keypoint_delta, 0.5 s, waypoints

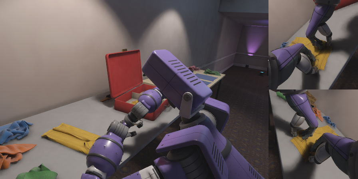R -44 585 840, -1 100 0, -100 -1 -7, 19, tips 15 30 125, 21 64 126, 4 64 125, -12 63 122. L -79 587 756, -1 100 1, 56 1 -83, 21, tips 15 -29 124, 21 -65 125, 4 -64 125, -12 -65 121. Base. Camera 604, 3 31 95, 100 -9 0

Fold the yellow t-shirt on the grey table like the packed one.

R496505502485499500523500502t499509500i500488500m500490500r500490500 L495503502493499510510500484t499492500i500508500m500509500r500508500
